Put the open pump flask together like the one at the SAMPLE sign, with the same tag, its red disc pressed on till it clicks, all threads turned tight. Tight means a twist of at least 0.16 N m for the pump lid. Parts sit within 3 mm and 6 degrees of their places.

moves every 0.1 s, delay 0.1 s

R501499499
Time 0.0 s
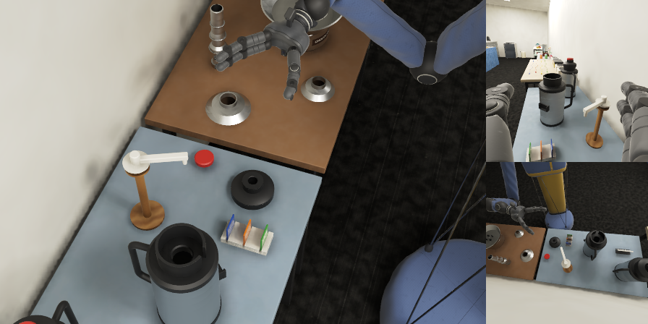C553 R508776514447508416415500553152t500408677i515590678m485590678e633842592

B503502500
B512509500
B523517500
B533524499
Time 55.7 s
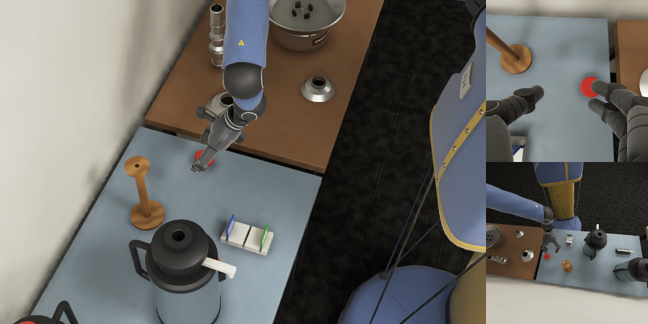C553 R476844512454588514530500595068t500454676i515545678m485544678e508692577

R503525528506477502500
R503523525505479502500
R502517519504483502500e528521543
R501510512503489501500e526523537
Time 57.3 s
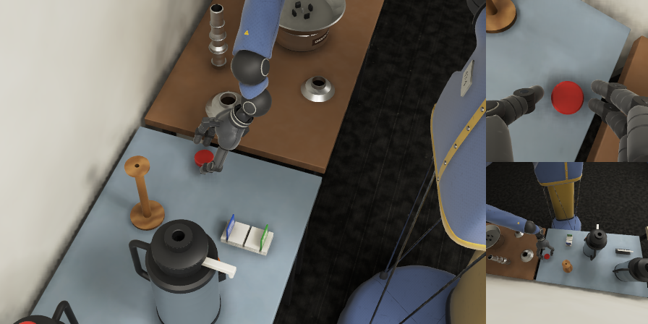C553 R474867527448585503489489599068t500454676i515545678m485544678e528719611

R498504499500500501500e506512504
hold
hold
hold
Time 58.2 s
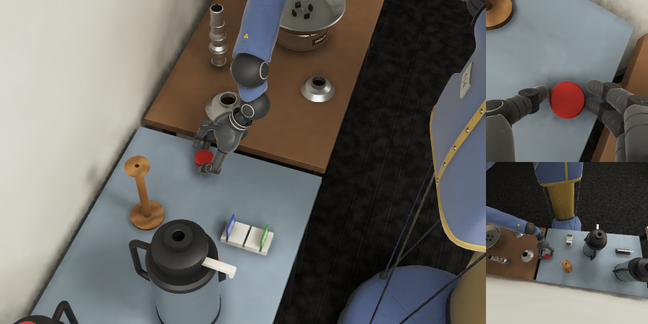C553 R473869527447585503489489599050t500463677i515536678m485536678e530725613

Rt500506498i500497499m500495499
R501497499t500511498i500492499m500491499
R501488499e509503508
R501477497i500494499m500490498e515506514
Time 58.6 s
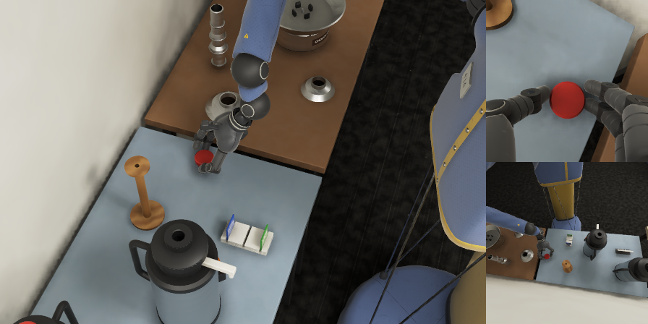C553 R474869527447585503489489599047t500465676i515533677m485536678e530725613

R502465492500499500500t500508499m500488498e518508516
R501457485500497500500i500497500e509495508
R501456473501495500500m500487498e492485493
R501459463501494500500e481479482
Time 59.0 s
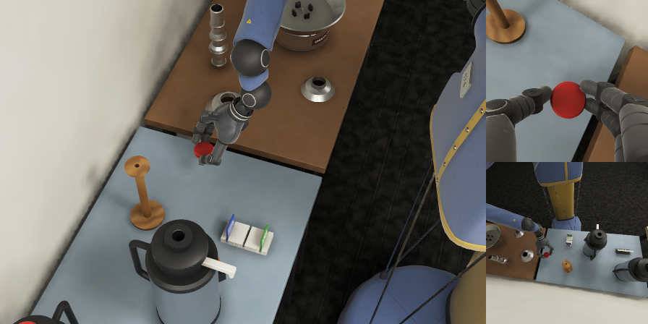C553 R474855524447585501486490599043t500467676i515528677m485536678e535725618

R501462459501493500500t500509498i500498500
R501462459500493500500
R502462460500493500500
R502461459500493500500
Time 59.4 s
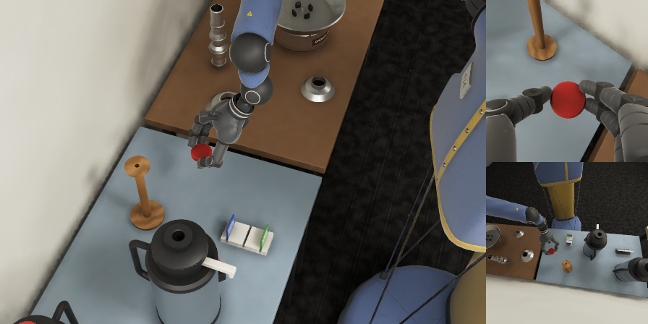C553 R474838507447585497476489597042t500467677i515527677m485536678e527716609

R502462460501493499500e481474474
R502462460501493499500e482472473
R502463459500493500500e485474475
R502463459500493500500
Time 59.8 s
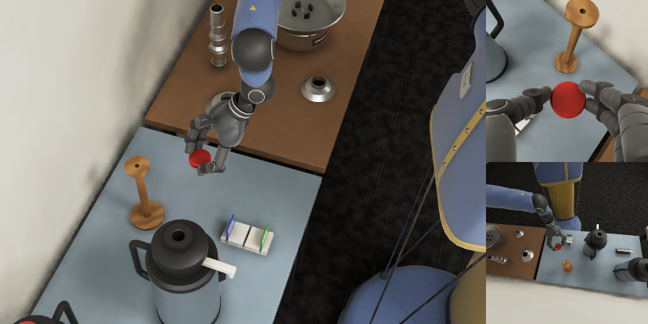C553 R475821490448585491466489593042t500467677i515527677m485536678e518703597

R502462460500493500500
R502462459500493500500
R503465458500493500500e490476473
R502466456500492500500e491477473
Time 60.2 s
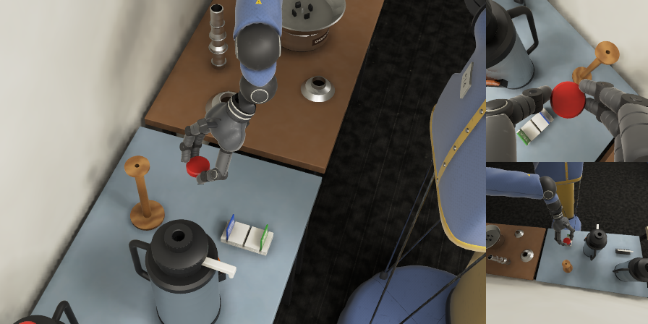C553 R476805472449585486456489589042t500467677i515527677m485536679e512692584

R502469454500492500500e491482472
R502472452500492500500e490485470
R502475451500493500500e490487468
R502477451500493500500e491488469
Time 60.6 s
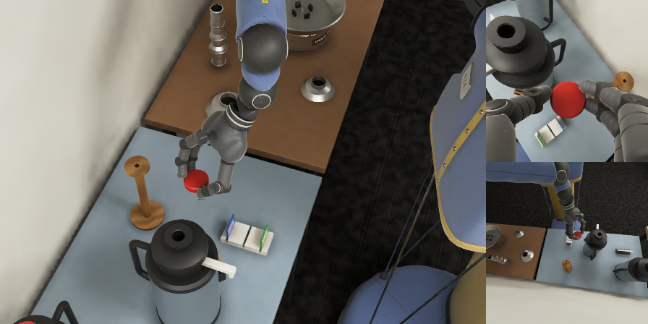C553 R476792452451585480446489583042t500467677i515527677m485536679e507681569

R502481451500493500500
R502484455500493500500
R502489465499495500500
R502493477499497500500
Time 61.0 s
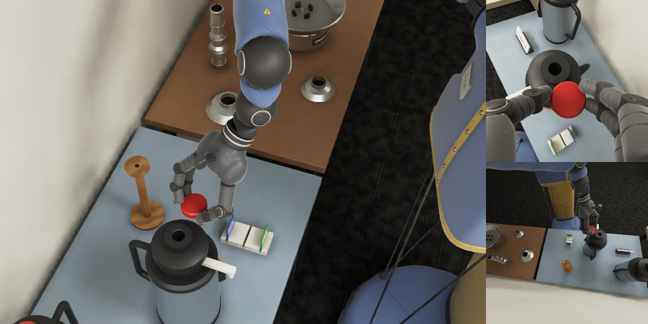C553 R477783430454585475437489577042t500467677i515527677m485536679e503676552

R501496488
R501498496500499501500
hold
hold
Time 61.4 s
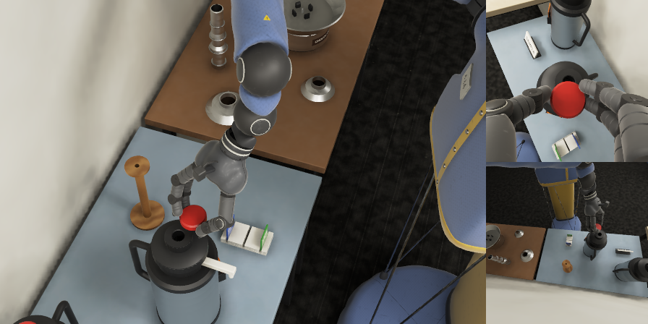C553 R477782424455585474435489575042t500467677i515527677m485536679e502676548

R494500495499500500500
R487501491
R483503489
R484505488
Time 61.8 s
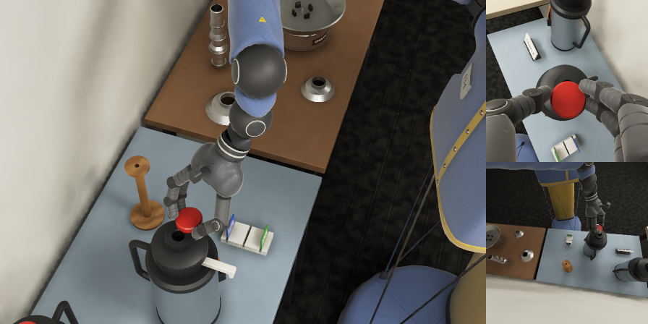C553 R474782423455585473435489575042t500467677i515527677m485536679e501677547

R490509492
R498512497
R501511500e498508502
R502509500t500507498m500490498
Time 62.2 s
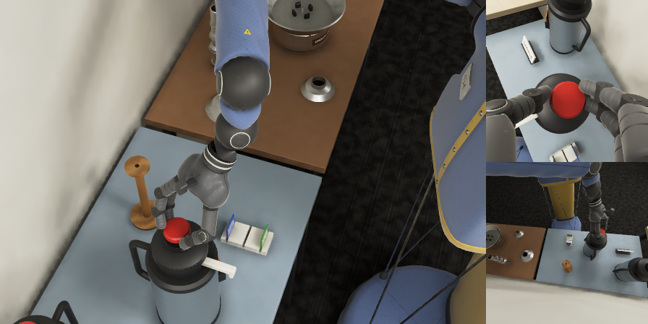C553 R469786419455585473435489575042t500467677i515527677m485536679e500681545

Rt500502500i500499500m500497500
Rt500499500i500501500m500501500
R501499499t500498500i500503500m500502500
Rt500497500i500504500m500503500
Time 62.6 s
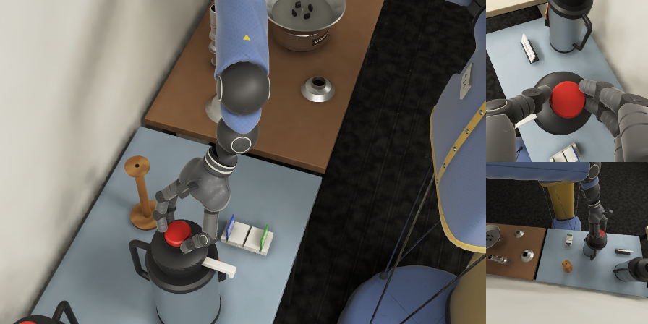C553 R469789420455585473435489575044t500466677i515527677m485537679e499682545

Rt500496500i500505500m500504500
Rt500494500i500510501m500505500
Ri500509501m500502500
Ri500507501m500500499
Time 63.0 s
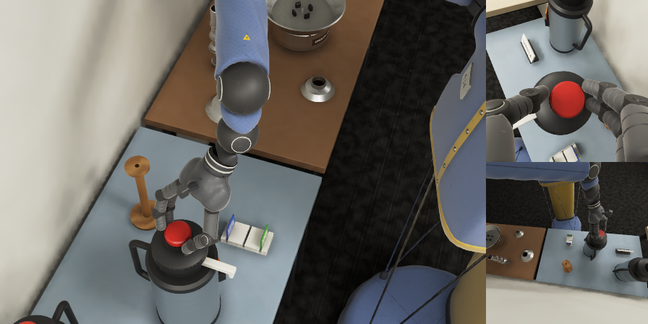C553 R469789420455585473435489575053t500461677i515533677m485541679e499682545

Ri500504500
hold
hold
hold
R501491499
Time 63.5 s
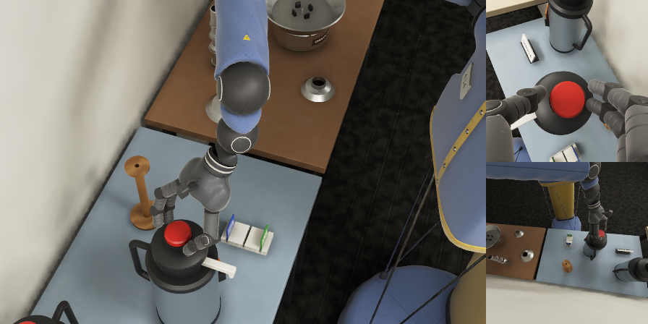C553 R469789420455585473435489575060t500458677i515540678m485541678e499682545

R500482500
R495479508
R490483517
R488492519
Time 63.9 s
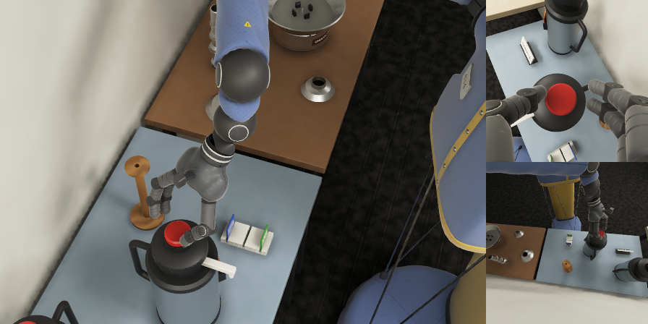C553 R468782423455585473435489575060t500458677i515540678m485541678e501679547

R489502517
R494509509
R499512501
R502512498500500500500
